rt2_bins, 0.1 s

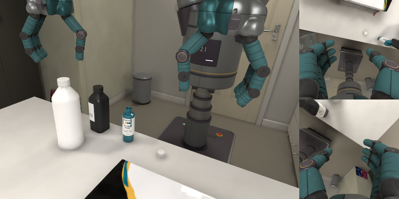R 742 -443 1001, 0 1 -100, 55 -83 -1, 118, tips 0 -82 232, 37 65 234, 0 65 234, -37 65 234. L 752 165 1004, -1 0 -100, 20 -98 0, 121, tips 0 83 232, 37 -67 235, 0 -67 235, -37 -67 235. Camera 1301 235 1199, -82 -39 -42, -46 89 6

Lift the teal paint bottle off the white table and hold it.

0 123 132 128 128 122 124 124 128 131 128 128 125 128 128 125 128 128 125 128 130 123 124 128 128 130 122 128 126 128 128 126 128 128 126 128 128 126 128
